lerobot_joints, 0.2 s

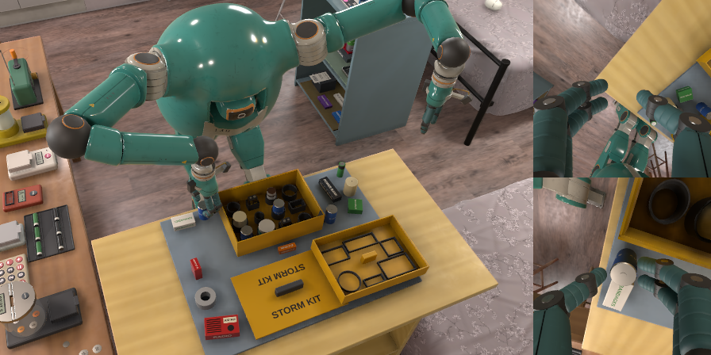R joints 127 73 -103 137 95 -70 67, 343 -173 768, -10 -4 -99, 94 34 -11, 34, tips 0 -26 145, 12 25 147, -12 26 146. L joints 112 115 -71 109 -71 95 -28, 414 458 929, 0 0 -100, 64 -77 0, 32, tips 0 25 146, 12 -24 147, -12 -24 147. Torso joints 335. Base. Camera 1184 -361 1893, -59 26 -76, 37 93 3
{"right_j1.pos": 127.2, "right_j2.pos": 73.3, "right_j3.pos": -102.7, "right_j4.pos": 137.4, "right_j5.pos": 94.6, "right_j6.pos": -70.1, "right_j7.pos": 67.4, "right_grip.pos": 27, "right_thumb_x.pos": 0.0, "right_thumb_y.pos": -26.1, "right_thumb_z.pos": 145.5, "right_index_x.pos": 11.5, "right_index_y.pos": 25.1, "right_index_z.pos": 146.5, "right_middle_x.pos": -11.5, "right_middle_y.pos": 25.6, "right_middle_z.pos": 146.2, "left_j1.pos": 112.0, "left_j2.pos": 115.2, "left_j3.pos": -71.2, "left_j4.pos": 108.9, "left_j5.pos": -71.3, "left_j6.pos": 95.2, "left_j7.pos": -28.3, "left_grip.pos": 25, "left_thumb_x.pos": 0.0, "left_thumb_y.pos": 25.2, "left_thumb_z.pos": 145.7, "left_index_x.pos": 11.5, "left_index_y.pos": -23.9, "left_index_z.pos": 146.8, "left_middle_x.pos": -11.5, "left_middle_y.pos": -24.1, "left_middle_z.pos": 146.7, "t1.pos": 334.9, "forward.pos": 0.0, "left.pos": 0.0, "turn_left.pos": 0.0}

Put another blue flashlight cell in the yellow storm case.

{"right_j1.pos": 126.4, "right_j2.pos": 73.0, "right_j3.pos": -103.1, "right_j4.pos": 137.3, "right_j5.pos": 93.4, "right_j6.pos": -69.5, "right_j7.pos": 67.8, "right_grip.pos": 27, "right_thumb_x.pos": 0.0, "right_thumb_y.pos": -25.9, "right_thumb_z.pos": 145.6, "right_index_x.pos": 11.5, "right_index_y.pos": 24.9, "right_index_z.pos": 146.5, "right_middle_x.pos": -11.5, "right_middle_y.pos": 25.4, "right_middle_z.pos": 146.3, "left_j1.pos": 112.0, "left_j2.pos": 115.3, "left_j3.pos": -71.2, "left_j4.pos": 108.9, "left_j5.pos": -71.3, "left_j6.pos": 95.2, "left_j7.pos": -28.3, "left_grip.pos": 25, "left_thumb_x.pos": 0.0, "left_thumb_y.pos": 25.2, "left_thumb_z.pos": 145.7, "left_index_x.pos": 11.5, "left_index_y.pos": -23.8, "left_index_z.pos": 146.7, "left_middle_x.pos": -11.5, "left_middle_y.pos": -24.2, "left_middle_z.pos": 146.7, "t1.pos": 334.9, "forward.pos": 0.0, "left.pos": 0.0, "turn_left.pos": 0.0}
